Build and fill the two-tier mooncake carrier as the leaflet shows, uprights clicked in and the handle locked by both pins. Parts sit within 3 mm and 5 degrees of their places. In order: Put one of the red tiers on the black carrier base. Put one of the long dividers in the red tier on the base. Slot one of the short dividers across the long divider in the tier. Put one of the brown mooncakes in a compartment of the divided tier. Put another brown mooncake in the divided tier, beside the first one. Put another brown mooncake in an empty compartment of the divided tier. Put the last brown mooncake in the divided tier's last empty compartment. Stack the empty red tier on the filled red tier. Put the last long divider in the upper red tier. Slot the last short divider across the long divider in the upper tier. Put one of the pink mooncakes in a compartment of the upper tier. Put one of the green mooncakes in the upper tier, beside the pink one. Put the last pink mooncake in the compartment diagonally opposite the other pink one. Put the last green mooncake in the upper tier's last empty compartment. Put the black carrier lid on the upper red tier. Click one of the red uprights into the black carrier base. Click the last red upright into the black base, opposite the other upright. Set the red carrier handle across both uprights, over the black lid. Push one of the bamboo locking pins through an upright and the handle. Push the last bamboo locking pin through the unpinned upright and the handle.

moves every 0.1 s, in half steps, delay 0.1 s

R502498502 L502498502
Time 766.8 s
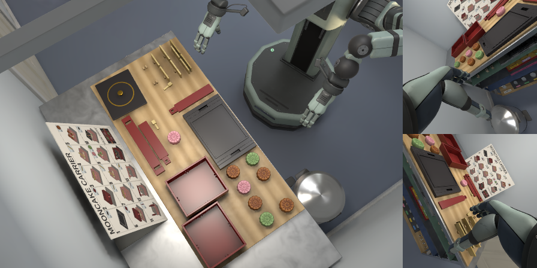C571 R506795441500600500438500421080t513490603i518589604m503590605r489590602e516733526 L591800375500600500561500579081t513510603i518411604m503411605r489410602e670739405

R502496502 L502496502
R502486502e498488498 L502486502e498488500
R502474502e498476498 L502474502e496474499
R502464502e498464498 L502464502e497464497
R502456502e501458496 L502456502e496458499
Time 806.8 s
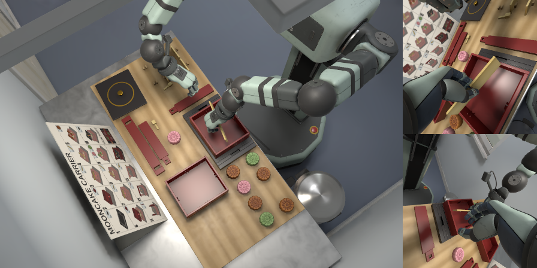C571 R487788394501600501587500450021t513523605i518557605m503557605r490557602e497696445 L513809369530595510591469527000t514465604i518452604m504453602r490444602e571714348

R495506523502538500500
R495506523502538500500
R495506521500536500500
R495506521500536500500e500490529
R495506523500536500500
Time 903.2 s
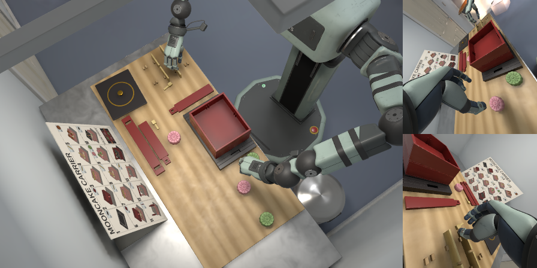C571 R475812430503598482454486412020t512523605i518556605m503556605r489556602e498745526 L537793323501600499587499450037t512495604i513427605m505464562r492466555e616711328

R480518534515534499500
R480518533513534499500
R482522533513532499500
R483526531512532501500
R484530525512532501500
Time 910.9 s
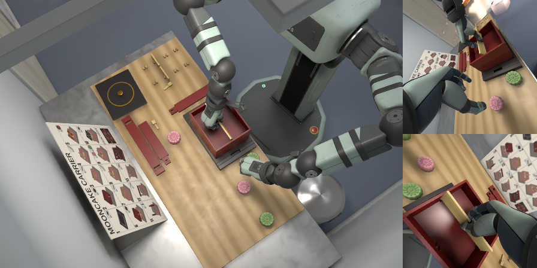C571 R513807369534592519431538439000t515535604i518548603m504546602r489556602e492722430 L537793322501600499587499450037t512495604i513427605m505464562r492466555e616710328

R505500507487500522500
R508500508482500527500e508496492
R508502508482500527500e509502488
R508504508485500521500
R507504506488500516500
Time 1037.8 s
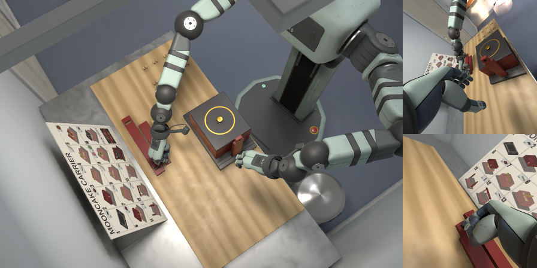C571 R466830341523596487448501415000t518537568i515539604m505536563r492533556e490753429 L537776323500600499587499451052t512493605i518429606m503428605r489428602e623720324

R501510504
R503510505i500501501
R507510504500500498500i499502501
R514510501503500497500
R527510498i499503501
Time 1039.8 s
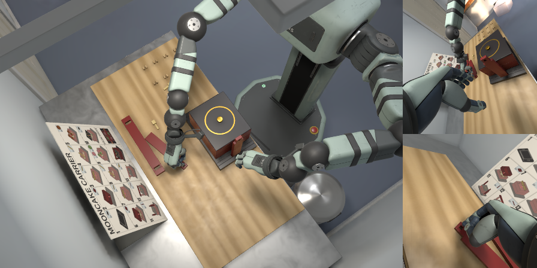C571 R481825337530595492449509415000t518537568i515541605m505536563r492533556e492748426 L537776323500600499587500451052t512493605i518429606m503428605r489428602e623720324

hold
Ri500498500
Ri500500501
Rt500500506i499507502m500500503
Rt498493524i499523504m499504518r500499511
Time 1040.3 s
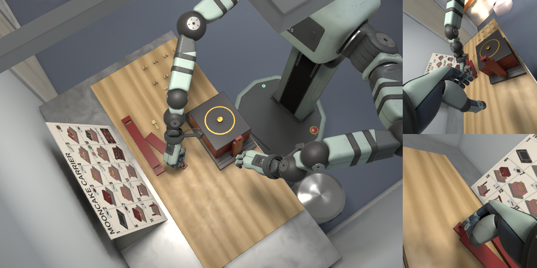C571 R481825337530595492449509415000t518537569i514541605m505536564r492533556e492748426 L537776323500600499587500451052t512493605i518429606m503428605r489428602e623720324

Rt496472535i500538502m499524536r499507531
Rt496457528i501538499m499544536r498538544
Rt497461513i503527496m501543522r498552534
Rt499476501i502514497m499530507r499543514
Rt499490498i503507498m499516500r500524500
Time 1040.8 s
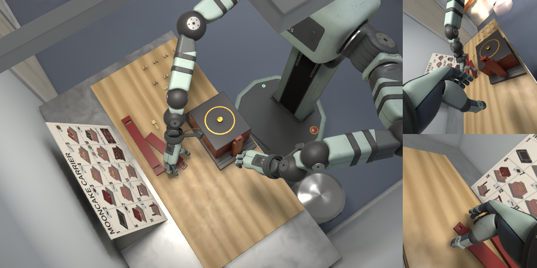C571 R481825337530595492449509415080t513492604i516587605m504584606r489582604e492748426 L537776323500600499587500451052t512493605i518429606m503428605r489428602e623720324

Rr500511498
hold
Rm500501500
R499498506502502502500t500503501i500495501m500496500r500497500
R496496507505506507500t500506501i500491501m500492500r500493500e506504493
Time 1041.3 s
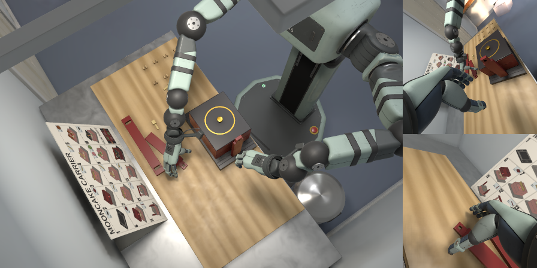C571 R481825337530595492448509415080t513490603i518587605m503589605r490589602e492748426 L537776323500600499587500451052t512493605i518429606m503428605r489428602e623720324

R494496509508506512500t500509501i500489501m500490500r500490500
R491496512509506514500t500511500i500490500m500489500r500489500
R491494512509508514500t500511500i500490500m500489500r500489500
R489494512509508514500t500511500i500491500m500489500r500489500
R491496512510508512500t500505500i500496500m500495500r500495500
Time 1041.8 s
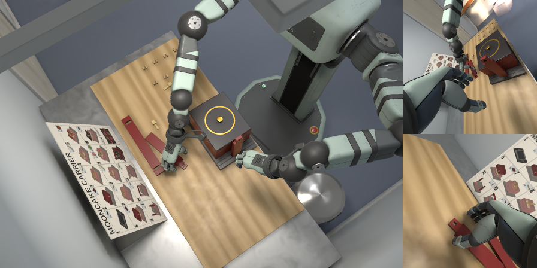C571 R477825339516599499441509420050t513507605i518569606m503570605r490570602e494746424 L537776323500600499587500451052t512493605i518429606m503428605r489428602e623719324

R491498512508508512500t500505500i500497500m500496500r500496500
R491498512507508514500t500504500i500498500m500499500
R489498512509508514500t500501500i500499500m500499500r500499500
R494498509508506510500t500501500i500499500
Rm500499500
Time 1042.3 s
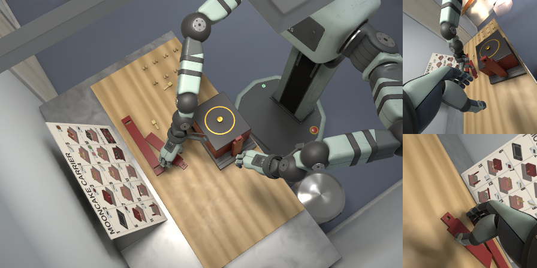C571 R475825341506600505435508424045t513510605i518568606m503569605r490568602e497744421 L537776323500600499587500451052t512493605i518429606m503428605r489428602e623719324

hold
hold
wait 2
R499498504
R499500506
R501500506
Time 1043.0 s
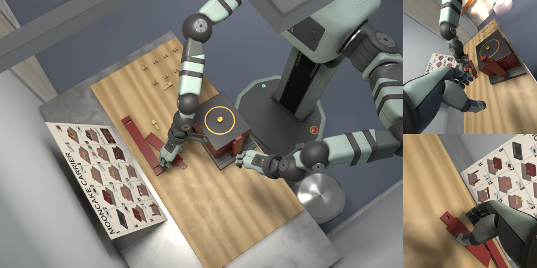C571 R475825342506600505435508425044t513511605i518567606m503568605r490568602e497744420 L537776323500600499587500451052t512493605i518429606m503428605r489428602e623719324

hold
hold
hold
R501512504
R501524504500498500500
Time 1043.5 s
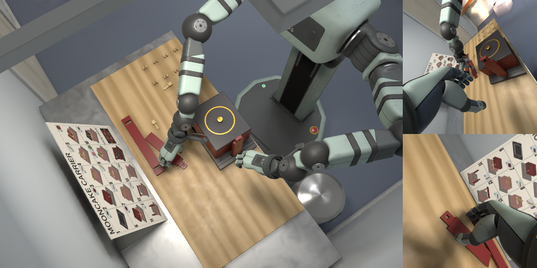C571 R475826342506600505435508425044t513511605i518567606m503568605r490568602e497745420 L537776323500600499587500451052t512493605i518429606m503428605r489428602e623719324

R501528504
R502524502500500500500
R501520504
R501512504
R501506504
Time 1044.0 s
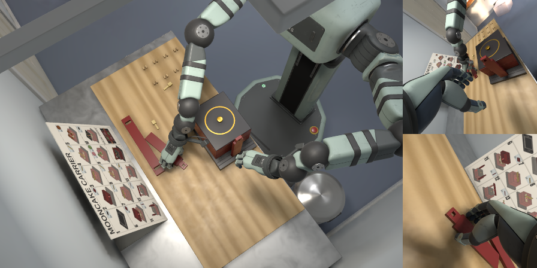C571 R475832342506600506435508424044t513511605i518567605m503568605r490568602e498749419 L537776323500600499587500451052t512493605i518429606m503428605r489428602e623719324

R501504504i500501500
hold
Ri500502500
Rt500502500i500499500m500498500r500498500
Rt500505500i500495500m500495500r500495500
Rr500495500
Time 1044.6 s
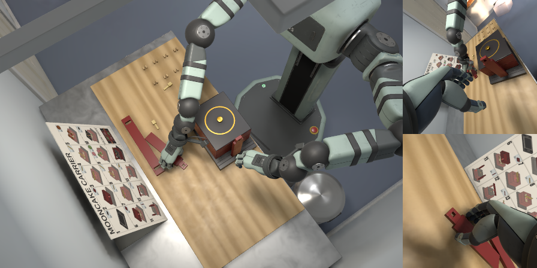C571 R474832342505600505435507424040t513512605i518565605m503565605r490566602e498749419 L537776323500600499587500451052t512493605i518429606m503428605r489428602e623719324

Rt500505500i500495500m500495500r500495500
Rt500504500i500495500m500495500r500495500
Rt500504500i500495500m500495500r500495500
Rt500499500i500494500m500501500r500495500
Ri500494500r500499500
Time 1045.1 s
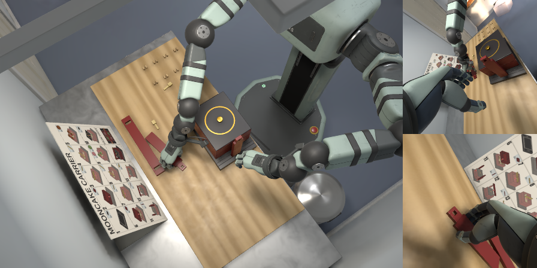C571 R474832341505600505435507424035t513514605i518562606m503561605r490559603e498749419 L537776323500600499587500451052t512493605i518429606m503428605r489428602e623719324

Ri500493500
Ri500492500
Rt500506499i500496499m500498500r500498499
Rt501513498i500493498m500496499
Rt501519496i499490497m500495499r500497499
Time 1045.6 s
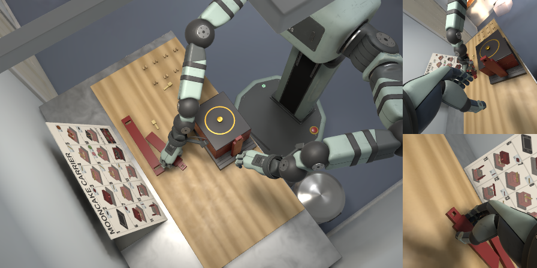C571 R474832341505600505435507424033t513515605i518560606m503561605r490559602e498749419 L537776323500600499587500451052t512493605i518429606m503428605r489428602e623719324

Rt501519496i499488497m500496499
Ri499487497m500495499
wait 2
R503494507
R504482509498500498500
R501462513490502490500
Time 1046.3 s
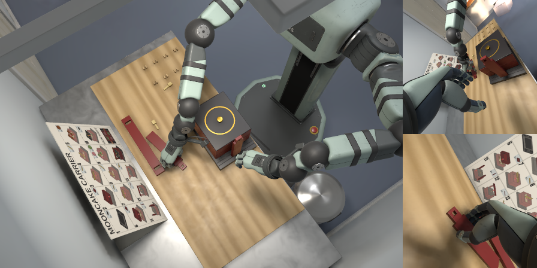C571 R475830342506600505435508424026t513519604i517558606m503558605r489557602e497747420 L537776323500600499587500451052t512493605i518429606m503428605r489428602e623719324

R500450518480506479500t501517496i500488497m501496499
R500444527475508474500
R503446533474506472500
R506448536476506472500e453496582
R506450536475506474500
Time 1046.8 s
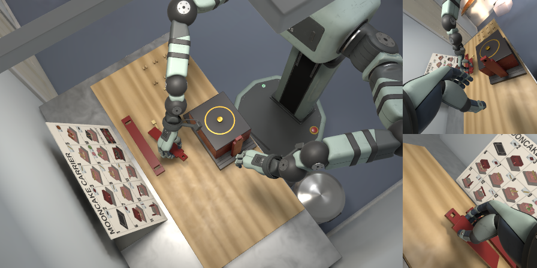C571 R476817348528594483433507426025t512519604i518557605m504557605r490557602e483742439 L537776323500600499587499451052t512493605i518429606m503428605r489428602e623720324

R508452539475506474500t503518495
R507454541475506474500
R509456543475506474500
R509460543476506472500
R509460543476506472500
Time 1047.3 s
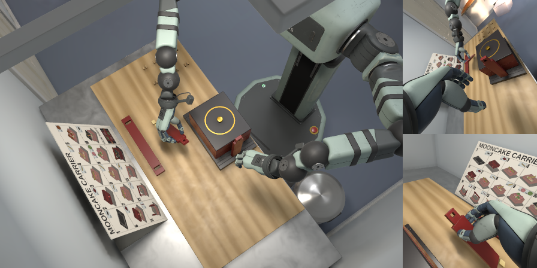C571 R479804357548578461430507429025t512519604i518557605m504557605r490557602e476743462 L537776323500600499587499451052t512493605i518429606m503428605r489428602e623720324

R509460543473506474500
R510462545473506474500
R510462545475506474500
R512464546475506474500
R512464546475506474500t504518495m499497499
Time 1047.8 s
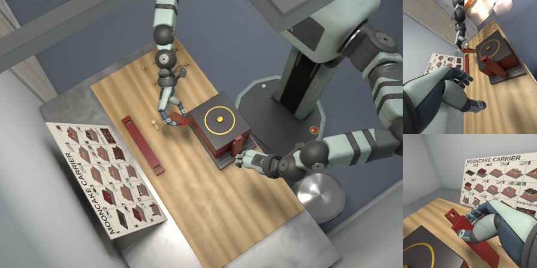C571 R481793369562552441428509432025t512519604i518557605m504557605r490557602e476747483 L537776323500600499587499451052t512493605i518429606m503428605r489428602e623720324

R512466548476506472500
R514468548476506472500
R516472549475506474500
R515474551475506474500
R517478553475506474500
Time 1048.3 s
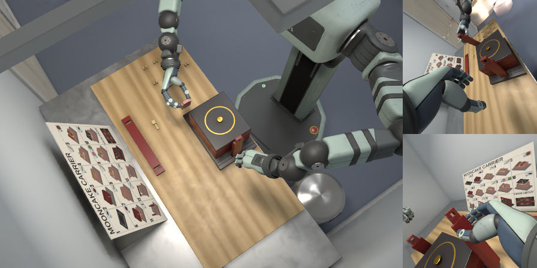C571 R485783381567520429426512434025t513519604i518557606m503557605r490557601e481750500 L537776323500600499587499451052t512493605i518429606m503428605r489428602e623720324

R517482553475506474500
R516492555475506474500
R519506553473506474500
R517526545473506474500e512536509
R513544534475506474500e506548491
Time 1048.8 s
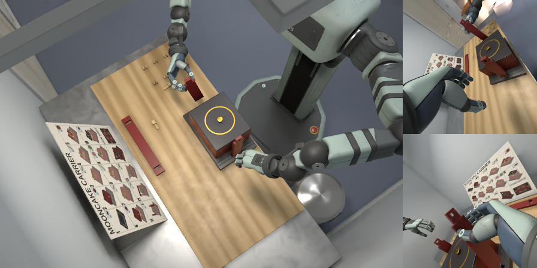C571 R488782395563486424425515435025t513519604i518557606m503557605r490557601e486755509 L537776323500600499587499451052t512493605i518429606m503428605r489428602e622720324

R508552518479504477500e501554476
R506548508483504484500
R504528501490502490500
R504508501
hold
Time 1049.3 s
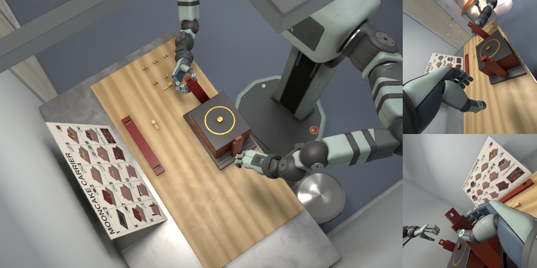C571 R489791397558468425426518435025t513519604i518557606m503557604r490557601e487765504 L537776323500600499587499451052t512493605i518429606m503428605r489428602e622719324

hold
hold
hold
R500500498
R503498497
R502498498
